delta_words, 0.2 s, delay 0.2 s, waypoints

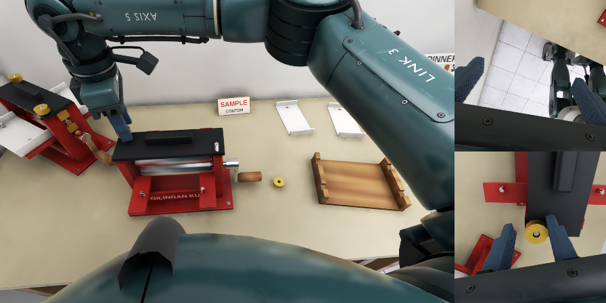R -207 305 323, 1 100 1, 32 1 -95, 40. L -443 124 86, 0 100 0, 97 0 26, 110. Base. Head -15 50. Camera 502, 0 76 65, 100 0 0

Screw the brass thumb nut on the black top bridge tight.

R left 29 away 14 tipleft 1 close 1 L left 1 down 1 away 1 tipaway 0 B500500500 E499500
